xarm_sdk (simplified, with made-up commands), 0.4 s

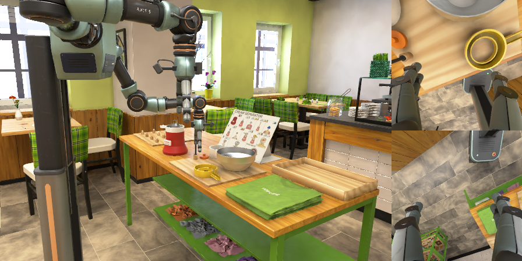R 392 -431 440, 0 0 -100, 0 100 0, 126, tips 0 -75 146, 12 74 147, -12 74 147. L 516 313 144, 0 0 -100, -4 -100 0, 126, tips 0 75 146, 12 -74 147, -12 -74 147. Base. Camera 338 -1234 562, 10 97 -21, 99 -10 0
right.set_servo_cartesian([392.3, -430.7, 439.5, 180.0, -0.2, -180.0])
right.set_gripper_position(850)
right.move_thumb(0.0, -74.9, 145.6)
right.move_index(11.5, 73.6, 146.7)
right.move_middle(-11.5, 73.6, 146.7)
left.set_servo_cartesian([515.9, 313.1, 143.7, -179.8, 0.2, -2.1])
left.set_gripper_position(850)
left.move_thumb(0.0, 75.0, 145.8)
left.move_index(11.5, -73.8, 146.6)
left.move_middle(-11.5, -73.5, 147.0)
base.move(0.0, 0.0, 0.0)

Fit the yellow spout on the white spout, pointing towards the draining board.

right.set_servo_cartesian([392.4, -431.0, 439.4, 180.0, -0.2, -180.0])
left.set_servo_cartesian([539.6, 236.4, 101.9, -179.8, 0.3, -26.0])
left.move_thumb(0.0, 74.6, 145.9)
left.move_index(11.5, -73.2, 146.8)
left.move_middle(-11.5, -73.0, 147.1)
